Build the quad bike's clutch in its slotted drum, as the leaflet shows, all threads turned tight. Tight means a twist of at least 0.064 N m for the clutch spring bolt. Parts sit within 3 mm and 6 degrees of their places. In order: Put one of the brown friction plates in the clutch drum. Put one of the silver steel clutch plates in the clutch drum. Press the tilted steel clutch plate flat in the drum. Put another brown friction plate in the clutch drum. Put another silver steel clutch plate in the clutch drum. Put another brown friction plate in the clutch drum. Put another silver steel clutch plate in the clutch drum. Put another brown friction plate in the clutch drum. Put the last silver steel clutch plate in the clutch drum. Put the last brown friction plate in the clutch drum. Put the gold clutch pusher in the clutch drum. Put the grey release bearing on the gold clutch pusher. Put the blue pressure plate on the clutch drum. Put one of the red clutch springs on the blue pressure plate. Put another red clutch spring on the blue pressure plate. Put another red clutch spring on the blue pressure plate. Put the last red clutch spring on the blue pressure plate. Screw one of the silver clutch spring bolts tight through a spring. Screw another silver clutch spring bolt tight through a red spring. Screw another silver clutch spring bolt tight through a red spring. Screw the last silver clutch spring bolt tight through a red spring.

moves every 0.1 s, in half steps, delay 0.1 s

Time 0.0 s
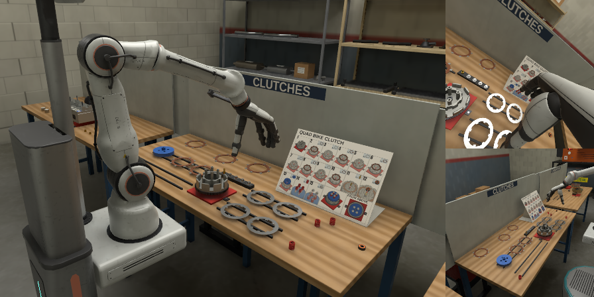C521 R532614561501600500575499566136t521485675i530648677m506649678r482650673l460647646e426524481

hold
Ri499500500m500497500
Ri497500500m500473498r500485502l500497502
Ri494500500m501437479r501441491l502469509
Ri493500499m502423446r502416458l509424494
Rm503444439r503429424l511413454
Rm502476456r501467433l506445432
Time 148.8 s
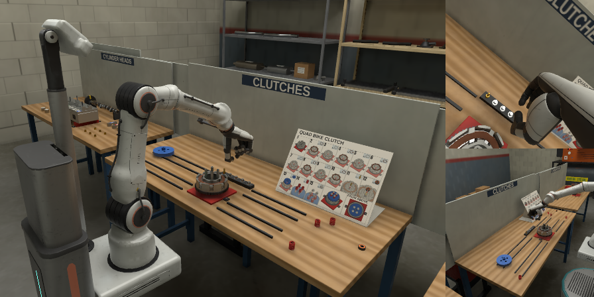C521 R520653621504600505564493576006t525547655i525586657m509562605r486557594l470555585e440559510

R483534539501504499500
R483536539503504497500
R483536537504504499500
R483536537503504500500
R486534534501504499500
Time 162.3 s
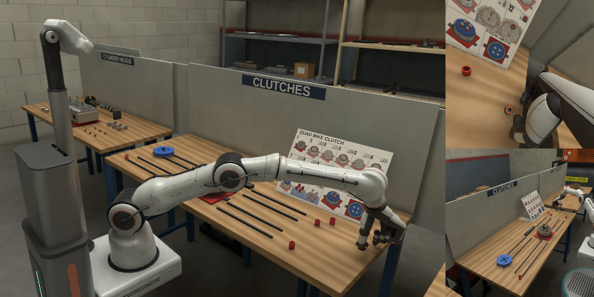C521 R632680500489599493586513550018t524538655i524594657m509562605r486557594l470555584e510609491

R497496500
hold
R496498501
R482504513
R469510522
R473518518
R486526508
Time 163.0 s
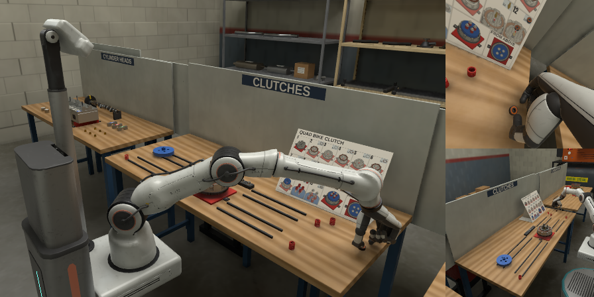C521 R629682503489599494586513550018t524538655i524594657m509562605r486557594l470555584e507603493

R496520501
Rt500507500i500497501
Rt500509500i500496501
Rt500507500
Ri500495500
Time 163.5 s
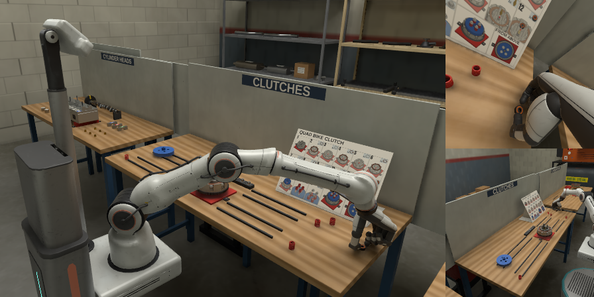C521 R628685504489599494586512550012t524544655i525592656m509562605r486557594l470555584e506601493

Ri500495501
Rt500495500
Rt500498499i500499500
Rt500502498i500498498m500500498r500500498l500500498
Rt501506498i501496498m500500496r500500496l500500496
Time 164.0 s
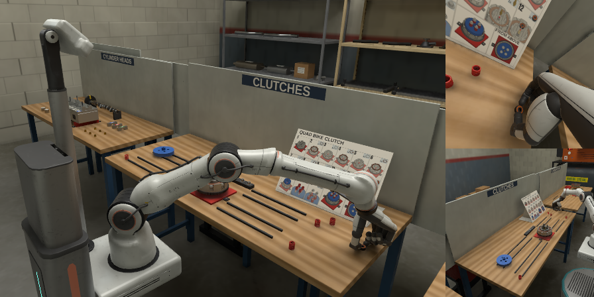C521 R628685504489599494586512550009t524544655i525587657m509562605r486557594l470555584e506601493

Rm500500495r500500496l501500496
Ri500497500m500500495r500500496l501501496
Rt500503500m500500496r500501497
Rr500501497l500501498
R494500500r500502498
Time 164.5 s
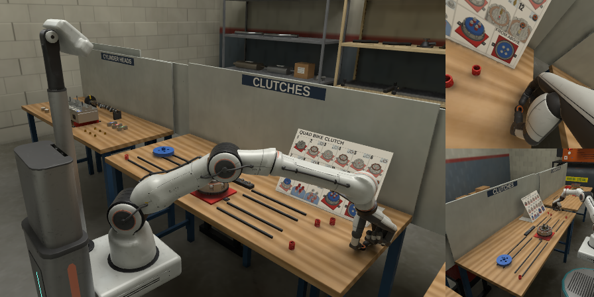C521 R627685504489599494586513550007t525546654i525586656m509562598r486557588l470556579e506601493

R493490501
R486476508
R463470525500498500500t500504498i501495498m500500499
R439472543500496500500t500505498m500501498r499500498l500501499
R416474560500496500500i501494498m500501497r499501497l500501498
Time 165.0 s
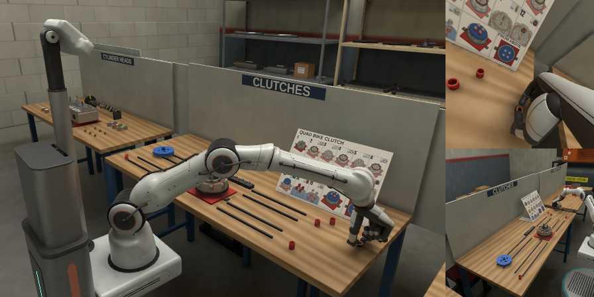C521 R624682506489599494585513550006t525546655i525586656m509562597r486559586l470557578e503596494

R402470571500494500500t500506498m500501497l500501497
R395468576499494501500t500507497i501493497m500500497r500501497
R395470576499494501500t500508497i501492496m500500497r500501497l501501498
R398472573500494503500
R396472574500494503500m500501497r500501498l500501498
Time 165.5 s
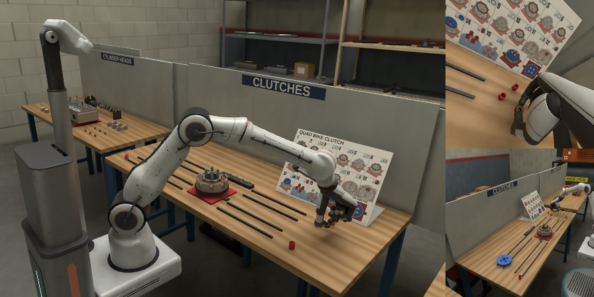C521 R598674525491599493583512554007t524546655i525586657m509563592r486560582l469558575e481574501

R396470574500494503500
R396470574500494503500
R396470574501494504500
R398470576501492504500
R399472574500492503500r500501499l501500499
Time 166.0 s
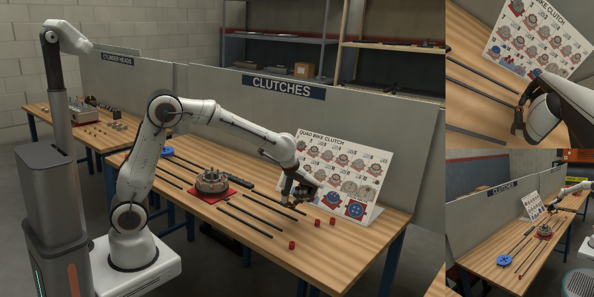C521 R570667546491599492580512559007t524546655i525586657m509564590r486561580l469559573e458563504

R398472576500494503500
R398470576500494503500
R399470574500494503500
R398470576501494504500
R399472574501494504500
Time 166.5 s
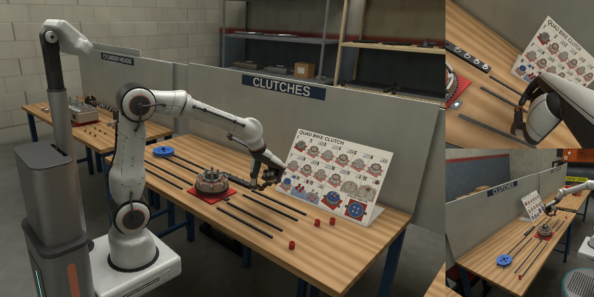C521 R545660564491599491577512563007t524546655i525586657m509564589r486561580l469559572e439559502

R399472574500494503500
R399470574501494501500
R399470574503494503500
R401470576500494503500
R402476574500494503500
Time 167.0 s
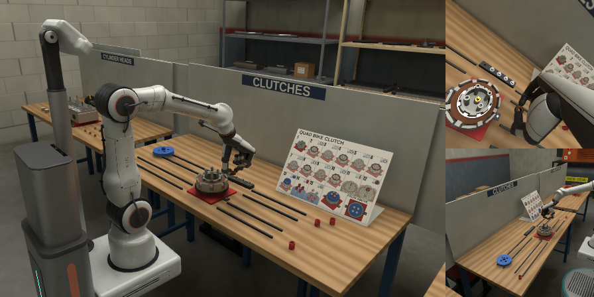C521 R514652587492599491573512567007t524546655i525586657m509564589r486561580l469559572e428558496

R410484569
R437508548501496504500
R469532525
R489530508
hold
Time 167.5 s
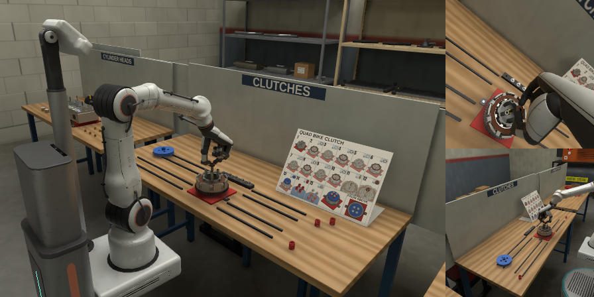C521 R494652602491599490570513570007t524546655i525586657m509564589r486561580l469559572e429558495

hold
hold
hold
hold
R504500499
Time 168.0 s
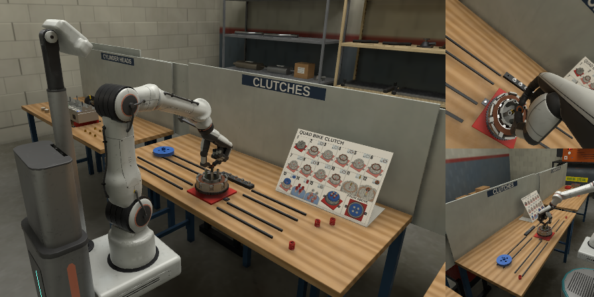C521 R494654602490599491570513570007t524546655i525586657m509564589r486561580l469559572e429558496

hold
R503500497
hold
hold
hold
R500516500
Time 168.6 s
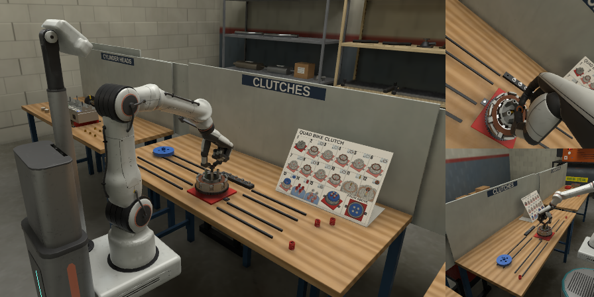C521 R494654602490599491570514570007t524546655i525586657m509564589r486561580l469559572e429558496

R500534503
R499534501
R500522500501500499500
R500516497t501507497m500500499
R500512497t500504498i501495497
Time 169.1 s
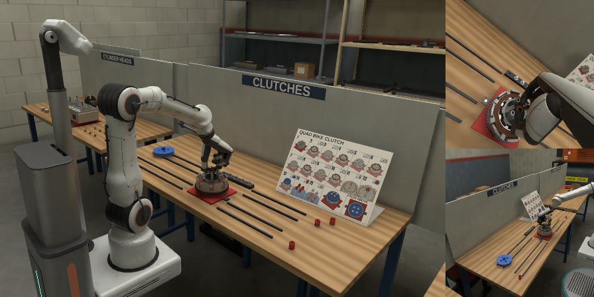C521 R495661603491599491570513570007t524546655i525586657m509564589r486561580l469559572e430558498

Rt500504499i501496498m500500501r499500500l500500501
Ri501495498r499500501
R499502499t501506498
Rt501507498i501494498r500500499l501500500
Rt501505498i501495498m500500499r500500499
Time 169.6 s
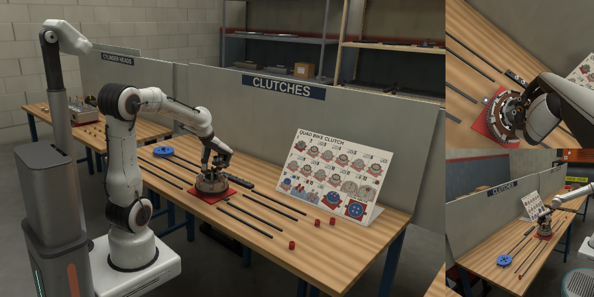C521 R495662602491599491570513570008t524546655i525585656m509564590r485561580l468559573e430558498

Rt500502499i500498499m500500499l500500499
Rt500499500i500501500m500499500r500500501l499500500
Rt500498500i500502500m500500501
Rt500497500i500503500l500500501
Rt500497500
Rt500495500i499506500m500500502r500499502l501500502
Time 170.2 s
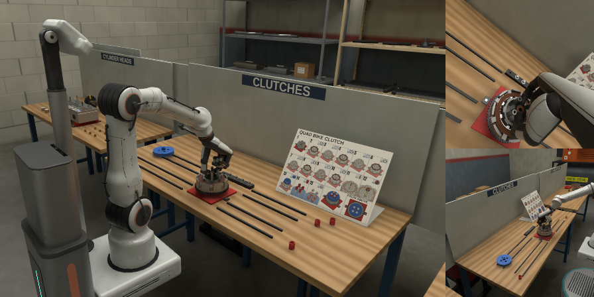C521 R494662602491599491570513570011t524543655i525588656m509564590r486561581l468559573e430558498

Rm500499507r500500504l502498505
Rt500498500m500498510r500497508l502497507
Rm500499510r500499506l501499505
R501498499m500499507r500500504l500500504
R500486497503500497500t501501500m500500505r500500503l500500502
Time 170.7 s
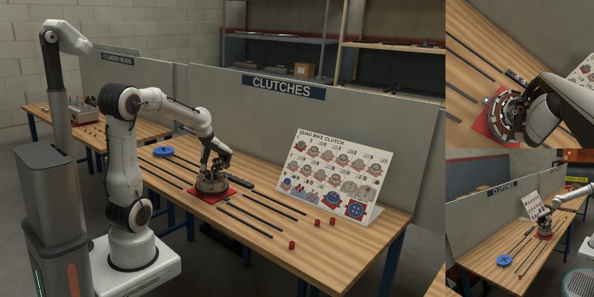C521 R494662602491599491570513570016t524540655i524593656m509562600r486558588l469557580e430558498

R501476496507500493500r500500503l500500502
R501476493511500489500l501500502
R500486492514500486500r500499502l501500502
R499494493510500490500l501499501
Rr500499501l501499501
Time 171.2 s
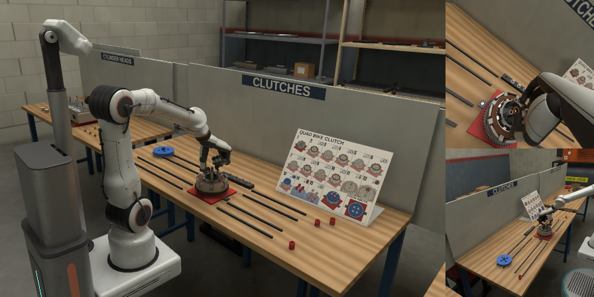C521 R495658602499600500571501571016t524540655i524593656m509562605r486558592l469557583e426558492

Rr500499501
hold
Rt500502500i500498500
Rt500508500i501492500
Rt500502499i500498499
Rt501510496i502491496m500500497r500500497l500500498
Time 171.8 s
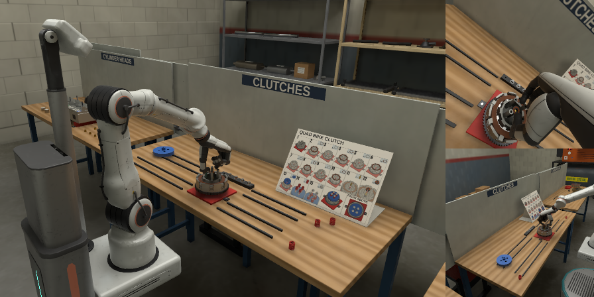C521 R495658602500600500571500571012t524543655i525591656m509562605r486557594l470556584e426558491

Rt500501500i500497500m500500501r500500501l500500501
Rr500500501
Rt499499502i499499502
Rt499502501i500497501
Rt500501500i500498500
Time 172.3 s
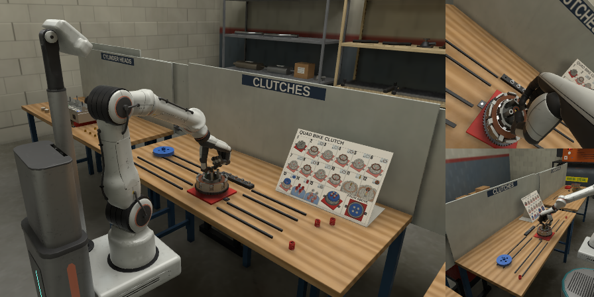C521 R495658602500600500571500571005t525547654i525586656m509561606r486557594l469556585e426558491

Rt501512495i502488495m500500497r500500497l501500497
R501500499t500502500i500499500m499500500r500500499l501500500
R500508500t501505498i501495498m500500499r500500499l501500499
R500516500t500496503i499505503m500501502r500500502l500500501
R500520500r500500501
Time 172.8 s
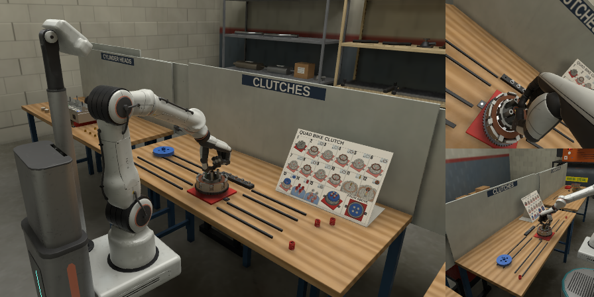C521 R495659602500600500571500571000t525554653i526579655m509561605r486557593l470556584e426558491

R500518500
R500520497
R500524497t500498501i499503501
R500522497i499503502
Rt500497502
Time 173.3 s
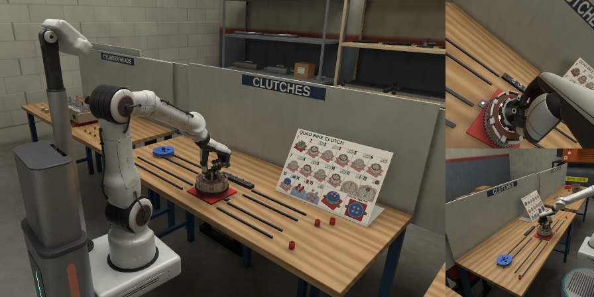C521 R495662602500600500570500571000t524552653i526581655m509562606r486557594l470556584e427558493

Rt500497503i499504503
hold
R500510497t500494503i499508503
R499496499t500493503i498509503
R499480499497500503500t500492504i498509504
